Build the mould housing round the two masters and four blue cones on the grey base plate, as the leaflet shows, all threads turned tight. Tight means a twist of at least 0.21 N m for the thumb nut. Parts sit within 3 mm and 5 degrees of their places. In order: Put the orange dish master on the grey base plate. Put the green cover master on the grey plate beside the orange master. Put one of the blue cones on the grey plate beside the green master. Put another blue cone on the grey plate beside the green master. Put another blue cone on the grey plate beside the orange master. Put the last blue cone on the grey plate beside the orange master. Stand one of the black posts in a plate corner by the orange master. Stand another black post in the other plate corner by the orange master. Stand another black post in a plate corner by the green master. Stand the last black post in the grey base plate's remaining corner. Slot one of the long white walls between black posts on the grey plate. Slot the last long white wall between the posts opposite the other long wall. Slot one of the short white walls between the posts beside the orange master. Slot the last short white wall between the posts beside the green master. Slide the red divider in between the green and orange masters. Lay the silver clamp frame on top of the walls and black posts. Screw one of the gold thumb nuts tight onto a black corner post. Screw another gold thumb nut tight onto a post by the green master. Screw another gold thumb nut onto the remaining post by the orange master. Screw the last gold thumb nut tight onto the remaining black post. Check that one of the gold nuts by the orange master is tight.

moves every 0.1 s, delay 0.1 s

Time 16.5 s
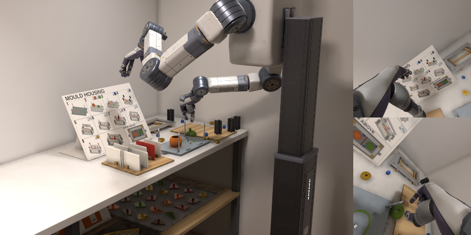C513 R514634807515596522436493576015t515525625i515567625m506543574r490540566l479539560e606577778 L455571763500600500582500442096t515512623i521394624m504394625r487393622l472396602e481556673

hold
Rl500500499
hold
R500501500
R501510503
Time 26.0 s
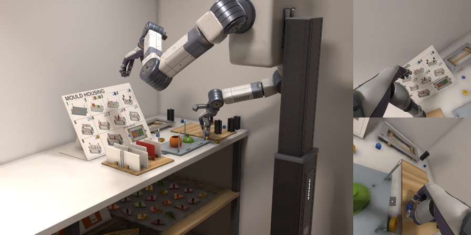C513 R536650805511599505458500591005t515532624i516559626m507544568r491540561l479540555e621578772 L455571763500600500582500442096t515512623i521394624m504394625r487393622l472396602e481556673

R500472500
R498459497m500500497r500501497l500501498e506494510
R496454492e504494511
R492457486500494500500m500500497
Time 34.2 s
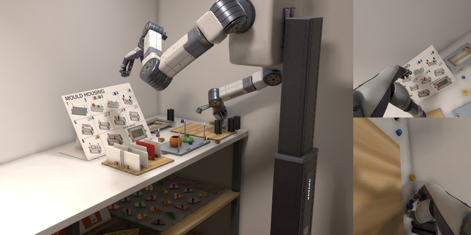C513 R562652848546588508483500599005t515532625i515562626m506543574r490540566l479539560e611571786 L455571763500600500582500442096t515512623i521394624m504394625r487393622l472396602e481556673

Rt501509497i502491497m500500497r500500497l500500498
Rt501507498i501493498l501500497
Rt500505499i500495499m500500497r500500497
Rm500500497r500500497l501500497
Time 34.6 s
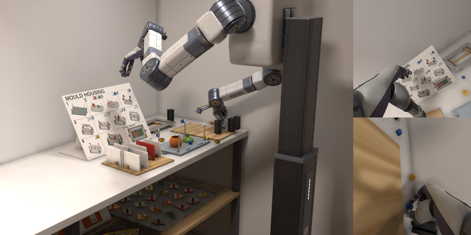C513 R562652848546588508483500599005t515532624i516561625m506543571r490540563l479539557e611571786 L455571763500600500582500442096t515512623i521394624m504394625r487393622l472396602e481556673

Rm500500497
Rm500500497r500500497
Rm500500497l500501499
hold
Rr499501499l500501499
hold
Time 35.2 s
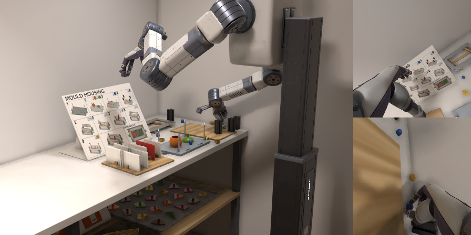C513 R562652848546588508483500599005t515532624i515561626m507544567r490541560l479540554e611571786 L455571763500600500582500442096t515512623i521394624m504394625r487393622l472396602e481556673

R500498500
R500486500
R500471500e514492509
R500458500e518488513
R500451500t501506498i501495498m500501499r500501499l500501499
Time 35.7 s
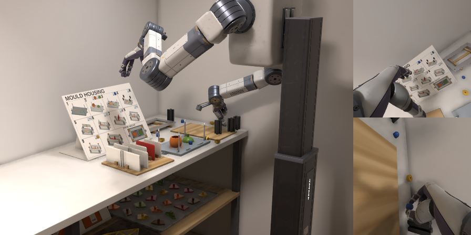C513 R562644848546589508483500599005t515532624i515561626m507544567r490541559l479540554e616568789 L455571764500600500582500442096t515512623i521394624m504394625r487393622l472396602e481556673

R499447500t501508498i501494498m500501498
R494450499500499499500t501509497i501493497r500501498l500501498
R478463495500490499500t501510497i502491497m500500498r500501498
R461477491500480499500t501511497i502490497m500500498r500501498
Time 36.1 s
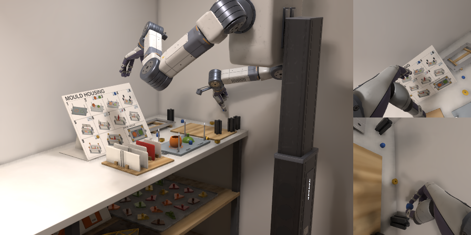C513 R560624847546588510481499598005t515533624i515561625m507545565r490542558l478541553e620564794 L455571763500600500582500442096t515512623i521394624m504394625r487393622l472396602e481556673

R449491487499474500500t500509498i501491498l500500499
R443497485499472500500t500507498i500492498r500501499
R444500482500471500500t500506498i500493498e481500504
R447500477500469500500t501508498i501492498e485498504
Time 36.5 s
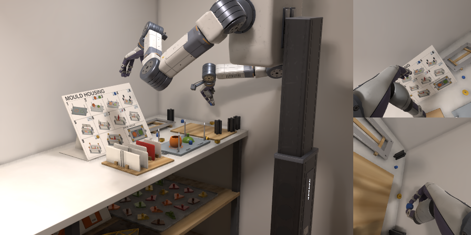C513 R538620842540588525446500584005t515533624i515561625m507545563r490543556l478541551e613564795 L455571763500600500582500442096t515512623i521394624m504394625r487393622l472396602e481556673

R453501469500467501500t501509497i501491497e492498502
R459501461499466501500t502511497i502490497e498499501
R468500453499466501500t501512496i502488496e504498502
R477500447500467501500i502489496e509497503
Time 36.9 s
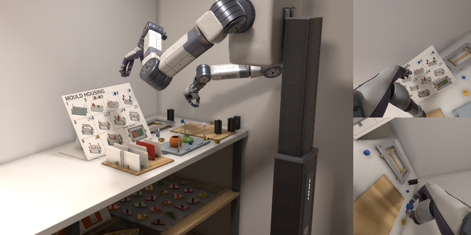C513 R519620829524588540414501551005t515533624i516561625m507545563r490543556l478541551e611563796 L455571763500600500582500442096t515512623i521394624m504394625r487393622l472396602e481556673

R486501442500468500500m500501499
R493502440499470500500
R496502441499471500500
R497506444499472500500
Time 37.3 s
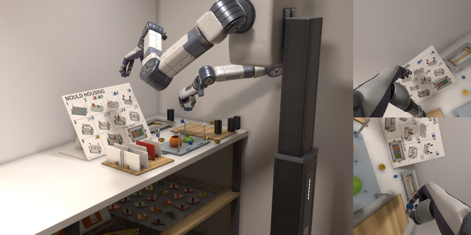C513 R512620806504588547400501508005t515533624i516561625m507546563r490543556l478541551e615562796 L455571763500600500582500442096t515512623i521394624m504394625r487393622l472396602e481556673

R498519460499480500500
R499534476499489500500
R500544490
R500546497t501507498i501493498
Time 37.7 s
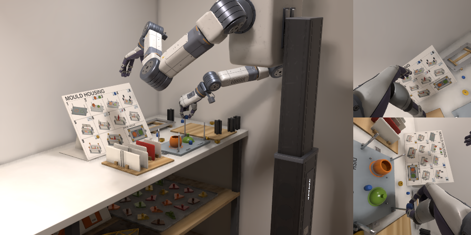C513 R511629791493588546401501483005t515533624i516561625m507546562r490543556l478541551e615566793 L455571763500600500582500442096t515512623i521394624m504394625r487393622l472396602e481556673

R501541500t501509498i501491498
R501531499t501510497i501490497
R500517500t502512496i502489496
R500506500t501508498i501492498
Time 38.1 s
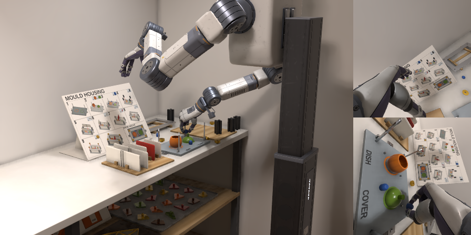C513 R511645790493588546401501483005t515533624i515561625m507546562r490543556l478541551e613570787 L455571763500600500582500442096t515512623i521394624m504394625r487393622l472396602e481556673

Rt501504499i501496499m500499501
Ri500496499m500499502r500499501l501500501
Rm500499503
R500500500500499499500r500499502
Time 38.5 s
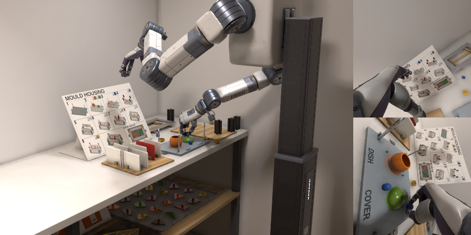C513 R511645791493588546401501484005t516533624i516561625m507545564r490543557l478541552e613570787 L455571763500600500582500442096t515512623i521394624m504394625r487393622l472396602e481556673

R499501499501499497500
R499503499
R499504499
R500505500
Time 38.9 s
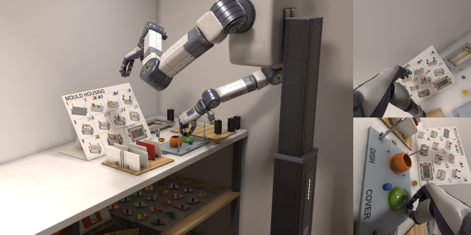C513 R511646790495588547402503483005t516533624i515561625m507544565r490542558l479541552e612571787 L455571763500600500582500442096t515512623i521394624m504394625r487393622l472396602e481556673

R500504500
R500504500e497499502
R500504500e497499502
R500505501e498500499
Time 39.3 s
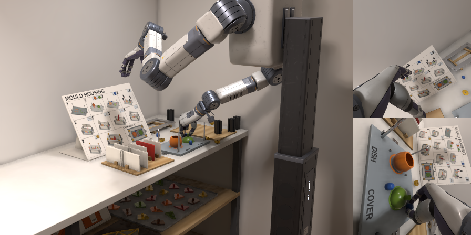C513 R511648790495588547402503483005t516533624i515561625m507544565r490542558l479541552e611571787 L455571763500600500582500442096t515512623i521394624m504394625r487393622l472396602e481556673

R500505500e499502497
R500503500
hold
hold
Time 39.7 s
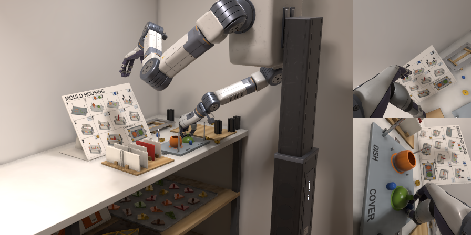C513 R511649790495588547402503483005t516532624i515561625m507544565r490542558l479541552e611571787 L455571763500600500582500442096t515512623i521394624m504394625r487393622l472396602e481556673

hold
R500500500t500503499i501498499
R500499500t500501500i500501500
Rt500498500i500502500
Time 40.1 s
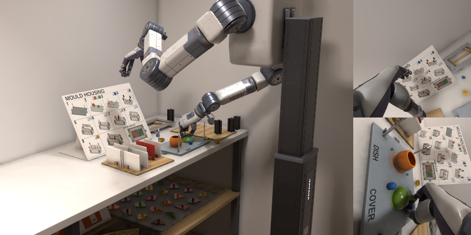C513 R511649790495588547402503483006t516532624i516562625m507544565r490542558l479541552e611571787 L455571763500600500582500442096t515512623i521394624m504394625r487393622l472396602e481556673

Rt500495500i499504500
hold
Ri500503500m500500501r500500501l500499501
R500498500t500498500i500502500m500499505r500499504l500500503
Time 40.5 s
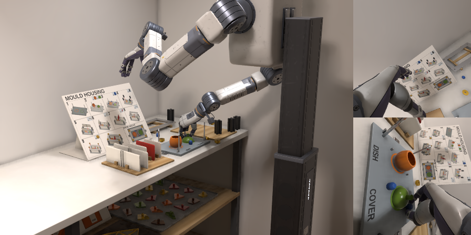C513 R511649790495588547402503483012t515528624i515565625m507544565r490542558l479541552e611571787 L455571763500600500582500442096t515512623i521394624m504394625r487393622l472396602e481556673

R500486500r500499505l500500503
R500473501499501500500m499501504r500499505l500499503
R500460506498504500500m499501503r500499503l500499502
R501454512497508501500m500500502r500500502
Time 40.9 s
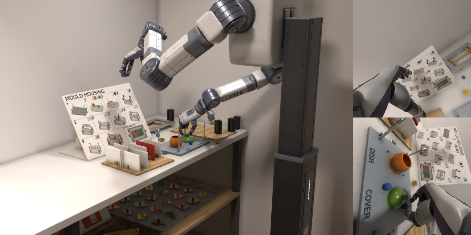C513 R511641791495589546401503484014t515527624i515567625m506544570r490541564l478540556e613568791 L455571763500600500582500442096t515512623i521394624m504394625r487393622l472396602e481556673

R501450520494518504500m500500502r500500502l500500502
R502450527491527506500m500500502
R502449533490532506500m500500502e503494507
R503450535489533506500l500500501
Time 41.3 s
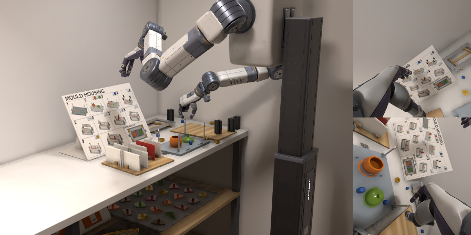C513 R512621799502593537401497513014t515527624i515567625m506544573r490540566l478540558e616564794 L455571763500600500582500442096t515512623i521394624m504394625r487393622l472396602e481556673

R503449537489533507500
R503450536489533507500m500500501
R504450536490533506500l501499501
R504451535490533506500
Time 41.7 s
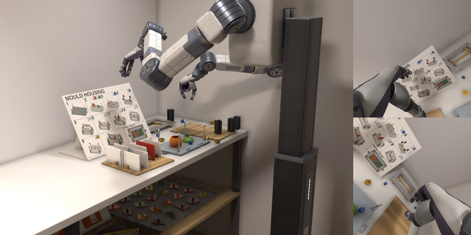C513 R514600814506598520418493558014t515527624i515567625m506544574r490540566l478540559e613563796 L455571764500600500582500442096t515512623i521394624m504394625r487393622l472396602e481556673

R504452535490532506500
R503456532490529506500e477492508
R502465526492523505500
R502477517495516503500
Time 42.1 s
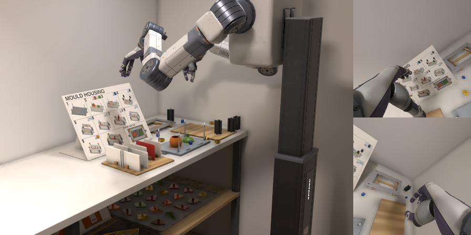C513 R515581827502600503451498587014t515527624i515567625m506544574r490540566l479539560e605560799 L455571763500600500582500442096t515512623i521394624m504394625r487393622l472396602e481556673

R501489508498508501500
R500495503
hold
hold
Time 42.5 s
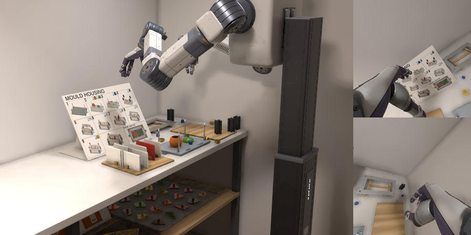C513 R515576830500600500461500592014t515527624i515567625m506544574r490540566l479539560e602559800 L455571763500600500582500442096t515512623i521394624m504394625r487393622l472396602e481556673

hold
B500499506
B500496517
B500493529
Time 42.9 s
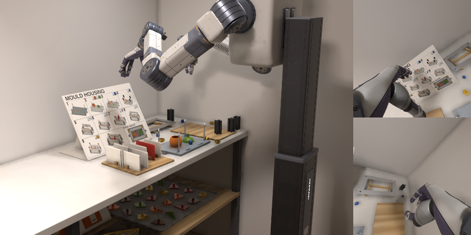C513 R513576829500600500459500591014t515527624i515567625m506544574r490540566l479539560e600559801 L454571761500600500583500444096t515512623i521394624m504394625r487393622l472396602e481556671

B500491540
B499489550
B499487559
B499484568
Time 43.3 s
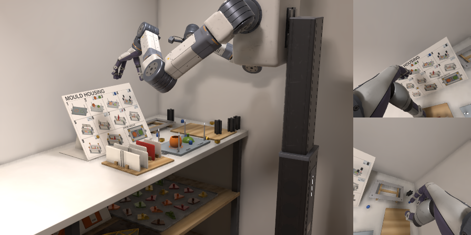C513 R495576821500600500446500584014t515527624i515567625m506544574r490540566l479539560e586559805 L447571745500600500590500456096t515512623i521394624m504394625r487393622l472396602e486556660

B497483574
B495482577
B495482578
B494482580
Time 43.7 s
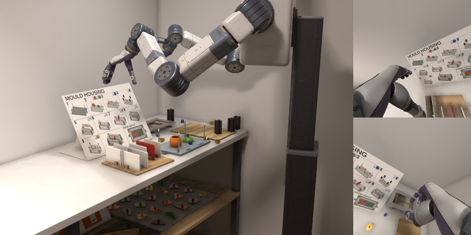C513 R472576802500600500429500570014t515527624i515567625m506544574r490540566l479539560e564559807 L441571718500600500597500478096t515512623i521394624m504394625r487393622l472396602e499556643

B493484578
B493485575
B493486568
B492488560
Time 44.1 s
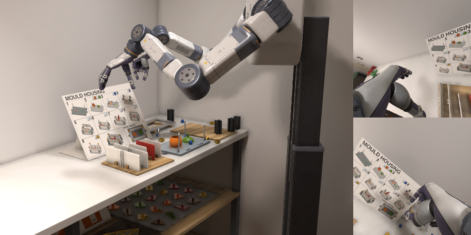C513 R454576778500600500415500552014t515527624i515567625m506544574r490540566l479539560e543559803 L443571689500600500600500500096t515512623i521394624m504394625r487393622l472396602e516556629

B493490552
B494492543
B495495532
B497497520
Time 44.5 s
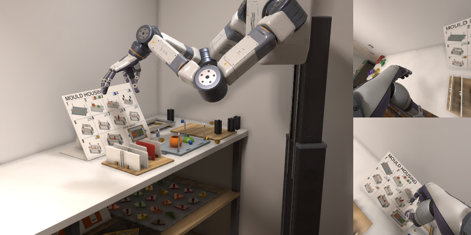C513 R448576762500600500409500541014t515527624i515567625m506544574r490540566l479539560e532559798 L449571672500600500599500513096t515512623i521394624m504394625r487393622l472396602e529556623

B499499509
hold
hold
hold
